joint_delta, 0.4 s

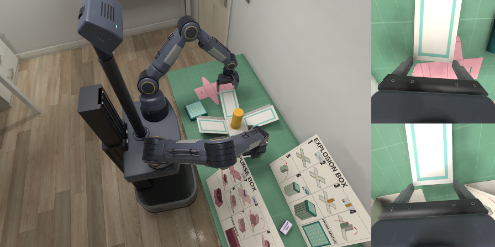R joints 16 46 21 94 -46 52 -58, 508 -221 70, 0 0 -100, 100 -2 0, 102. L joints -3 45 -13 91 -16 43 -85, 518 248 69, 1 0 -100, -100 2 -1, 102. Torso joints 536. Base. Camera 172 -635 1154, 4 53 -85, 98 -17 -6

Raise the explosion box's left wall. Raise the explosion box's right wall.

R478439514570518506537499 L473427493573490508517499 B500500500
